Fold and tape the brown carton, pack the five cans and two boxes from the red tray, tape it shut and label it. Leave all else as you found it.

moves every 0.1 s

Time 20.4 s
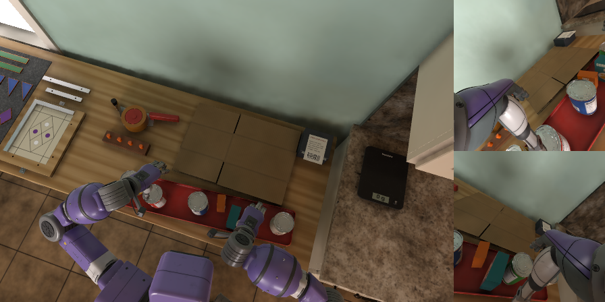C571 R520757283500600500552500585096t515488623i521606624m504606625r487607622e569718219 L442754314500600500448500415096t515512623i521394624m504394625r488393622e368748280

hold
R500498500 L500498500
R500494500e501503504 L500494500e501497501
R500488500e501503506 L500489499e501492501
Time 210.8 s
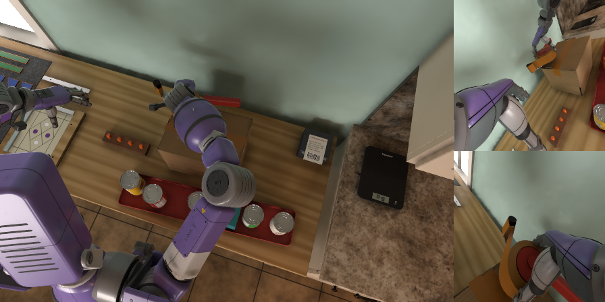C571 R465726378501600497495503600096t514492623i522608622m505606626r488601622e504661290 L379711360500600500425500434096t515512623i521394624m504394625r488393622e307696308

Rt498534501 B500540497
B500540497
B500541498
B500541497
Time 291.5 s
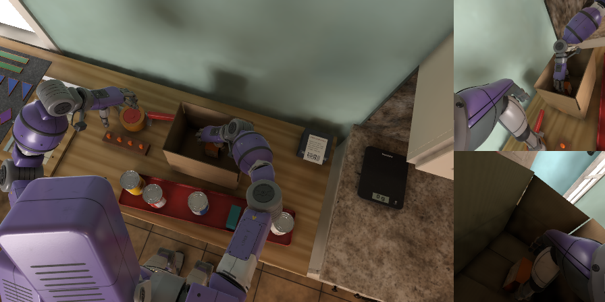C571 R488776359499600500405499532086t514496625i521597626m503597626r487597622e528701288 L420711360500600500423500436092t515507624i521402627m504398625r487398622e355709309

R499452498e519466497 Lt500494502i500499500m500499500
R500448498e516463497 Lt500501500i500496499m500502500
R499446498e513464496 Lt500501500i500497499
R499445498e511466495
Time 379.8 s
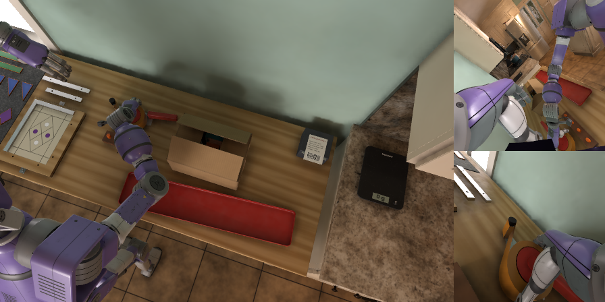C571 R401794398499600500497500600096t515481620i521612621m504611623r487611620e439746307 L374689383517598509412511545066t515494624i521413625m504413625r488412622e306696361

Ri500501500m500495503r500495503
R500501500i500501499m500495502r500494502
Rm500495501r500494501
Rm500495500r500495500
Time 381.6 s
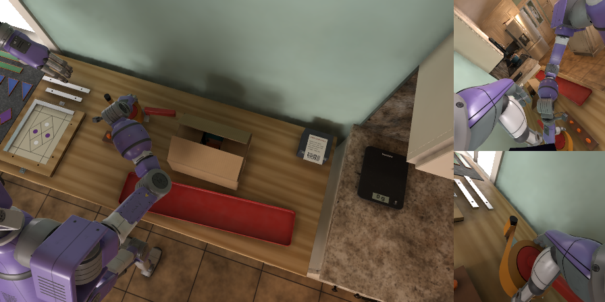C571 R401781395501600498491502600096t517491623i521609621m504606625r487602622e442743309 L375690382517598509412511545066t515494624i521413625m504413625r488412622e306697361

R493466472494479497500 L508514498
R492466467493475497500t498538500 L509516497
R492465466493474498500e519483501 L509516497
R492465466495474498500t496537500m501475500r501493501e518483501 L509516498
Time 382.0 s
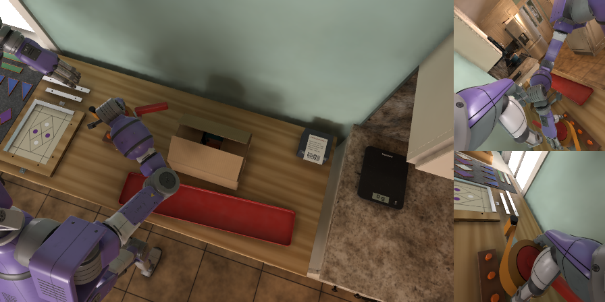C571 R398767381507599491457512590096t517490623i521610621m504607625r487601622e450737309 L379697381517598509411511545066t515494624i521413625m504413625r488412622e307701361

R492465465496473499500e516484500 L509516498
R492464465496473500500 L509515498
R493463465497473501500 L509515498
R493464466498474502500 L509516497
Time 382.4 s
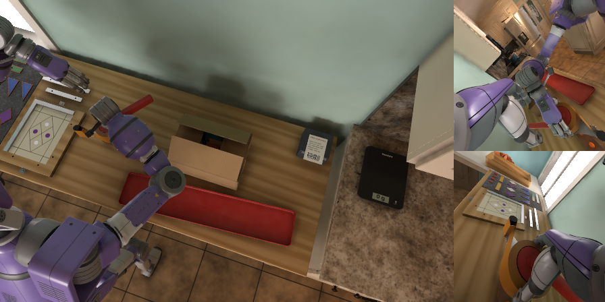C571 R395753367511599490427515566096t516492623i522609621m504606625r487601622e456731309 L382704381517598509411511545066t515494624i521413625m504413625r488412622e307705361

R493462466498473503500 L509516497500500499500
R493462467499473503500t497535500i499470505m500474500r502493501 L509517497
R493461468500473504500 L509517497
R494461469501474506500 L509517496
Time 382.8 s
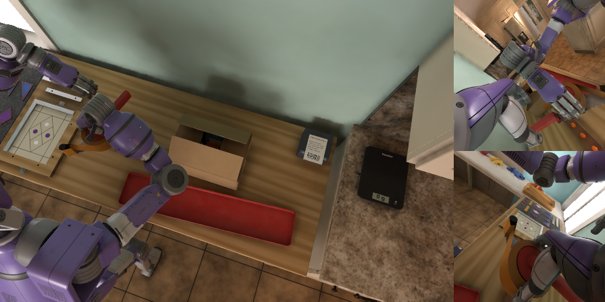C571 R392737353509599494406511534096t515490623i522609621m504607625r488602622e458726310 L386711379518598508412512545066t515494624i521413625m504413625r488412622e308710360

R494461470502475507500 L509515496
R494460471502474507500t496535501 L509516496
R495462474502476507500 L509515496
R497475484502485505500 L505511497
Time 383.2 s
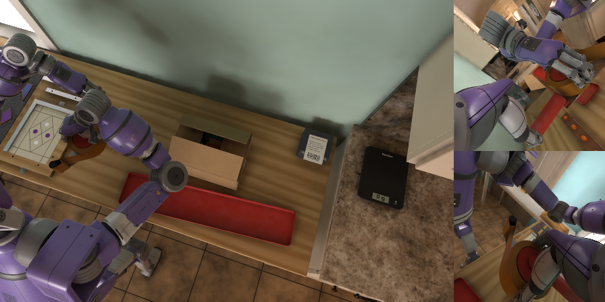C571 R390722342501600500400501500096t514491623i522607622m504605626r488601622e458721312 L390717378518598508412512545066t515494624i521413625m504413625r488412622e309714359

R498489493
L500500500
hold
hold
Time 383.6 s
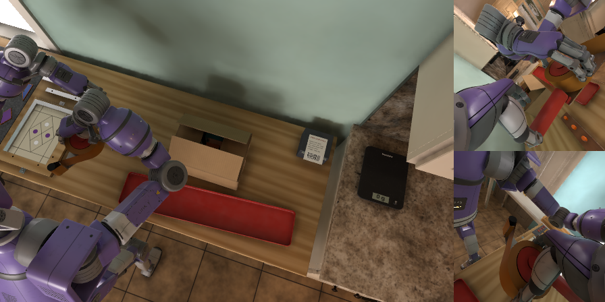C571 R390721341500600500400500498096t514489623i522607622m504605625r488601622e458721312 L390717378518598508412512545066t515494624i521413625m504413625r488412622e309714359

Rt499535501i497472505
B500499500
B500497500
Ri498469505 B500493500
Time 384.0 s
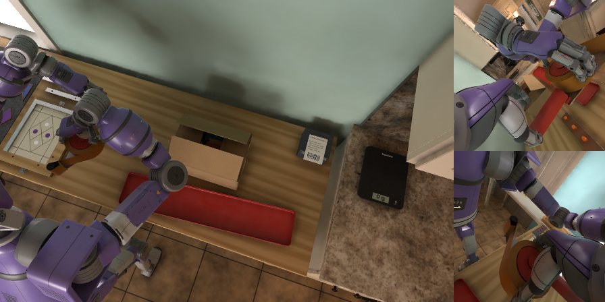C571 R390721341500600500400500498096t516490623i521608622m504605625r488601622e458721312 L391717377518598508412512545066t515494624i521413625m504413625r488412622e309714359

B500489500
B500485500
B500481501
R501499500 B499478501
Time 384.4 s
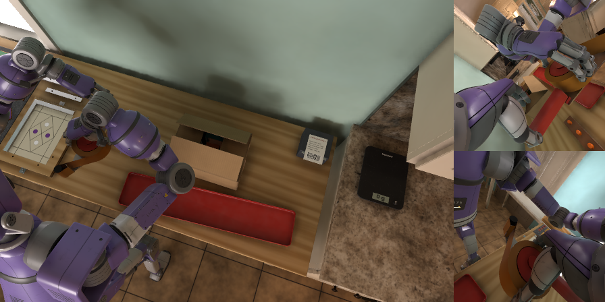C571 R396721339500600500400500498096t516490623i521608622m504605626r488600622e464721310 L397717375518598508412512545066t515494624i521413625m504413625r488412622e315714357

B499475501
B499472500
B500469500
B500467500
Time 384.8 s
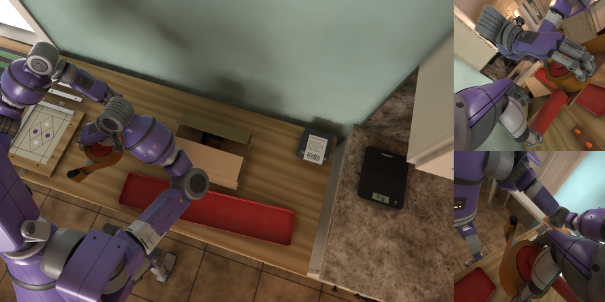C571 R408721335500600500400500498096t516489623i521608622m504606625r487601622e475721306 L408717371518598508411512545066t515494624i521413625m504413625r488412622e325714353

B500465501
B499463501
B499462501
B499462501
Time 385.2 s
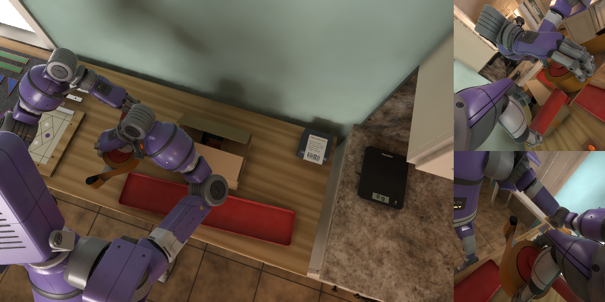C571 R422721330500600500400500498096t516491623i521608622m504605626r487600622e489721301 L423717366518598509411512545066t515494624i521413625m504413625r488412622e340714348

B499460501
B499459501
Rt496534501i499469505r502493501 B500459501
B500460501
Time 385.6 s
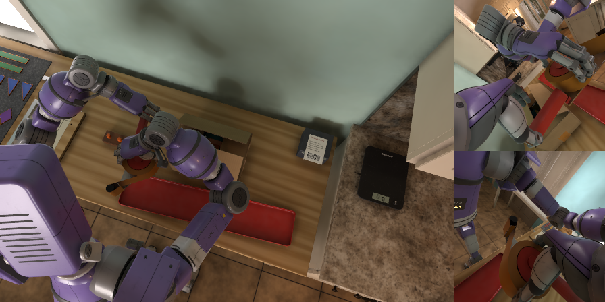C571 R438721324500600500400500498096t515490623i521608622m504605626r488600622e505721296 L438717360518598509411512544066t515494624i521413625m504413625r488412622e355714342

B499461500
B499463500
B499464501
B500466501
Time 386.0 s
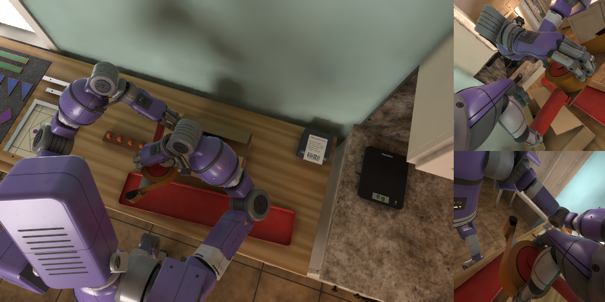C571 R451721319500600500400500497096t515488623i522608622m504605625r488601622e520721291 L451717356518598509411512544066t515494624i521413625m504413625r488412622e370714337

B500468501
B500471500
B499474500
B499477500
